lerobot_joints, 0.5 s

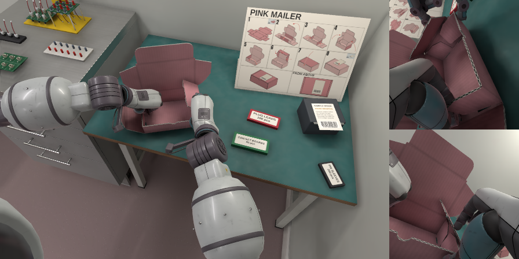R joints 5 39 -14 115 3 -27 37, 629 -270 80, 56 14 -82, 81 11 57, 35, tips 21 20 154, 21 96 154, 9 54 93. L joints 53 24 -71 101 15 -63 11, 647 -74 24, 35 26 -90, -57 82 1, 0, tips 18 -47 152, 25 -64 155, 9 -56 79. Torso joints 548. Base. Camera 103 -372 740, 56 12 -82, 21 -98 0
{"right_j1.pos": 4.6, "right_j2.pos": 39.4, "right_j3.pos": -13.5, "right_j4.pos": 115.2, "right_j5.pos": 3.4, "right_j6.pos": -27.3, "right_j7.pos": 37.3, "right_grip.pos": 29, "right_thumb_x.pos": 21.1, "right_thumb_y.pos": 19.9, "right_thumb_z.pos": 153.6, "right_index_x.pos": 21.4, "right_index_y.pos": 95.6, "right_index_z.pos": 154.5, "right_middle_x.pos": 8.7, "right_middle_y.pos": 54.1, "right_middle_z.pos": 92.5, "left_j1.pos": 52.9, "left_j2.pos": 23.8, "left_j3.pos": -70.5, "left_j4.pos": 100.8, "left_j5.pos": 14.7, "left_j6.pos": -62.9, "left_j7.pos": 10.5, "left_grip.pos": 0, "left_thumb_x.pos": 18.2, "left_thumb_y.pos": -46.7, "left_thumb_z.pos": 152.3, "left_index_x.pos": 25.1, "left_index_y.pos": -63.6, "left_index_z.pos": 154.8, "left_middle_x.pos": 8.6, "left_middle_y.pos": -55.9, "left_middle_z.pos": 78.8, "t1.pos": 547.9, "forward.pos": 0.0, "left.pos": 0.0, "turn_left.pos": 0.0}

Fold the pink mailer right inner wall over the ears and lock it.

{"right_j1.pos": 22.1, "right_j2.pos": 55.2, "right_j3.pos": -34.6, "right_j4.pos": 112.5, "right_j5.pos": 23.8, "right_j6.pos": -26.5, "right_j7.pos": 29.9, "right_grip.pos": 28, "right_thumb_x.pos": 21.8, "right_thumb_y.pos": 20.4, "right_thumb_z.pos": 152.6, "right_index_x.pos": 22.1, "right_index_y.pos": 94.6, "right_index_z.pos": 154.5, "right_middle_x.pos": 8.7, "right_middle_y.pos": 53.8, "right_middle_z.pos": 92.4, "left_j1.pos": 52.9, "left_j2.pos": 23.6, "left_j3.pos": -71.0, "left_j4.pos": 99.3, "left_j5.pos": 15.6, "left_j6.pos": -62.4, "left_j7.pos": 9.8, "left_grip.pos": 0, "left_thumb_x.pos": 24.6, "left_thumb_y.pos": -74.7, "left_thumb_z.pos": 141.2, "left_index_x.pos": 30.9, "left_index_y.pos": -34.7, "left_index_z.pos": 141.1, "left_middle_x.pos": 8.7, "left_middle_y.pos": -55.1, "left_middle_z.pos": 78.8, "t1.pos": 546.8, "forward.pos": 0.1, "left.pos": -0.1, "turn_left.pos": 0.0}
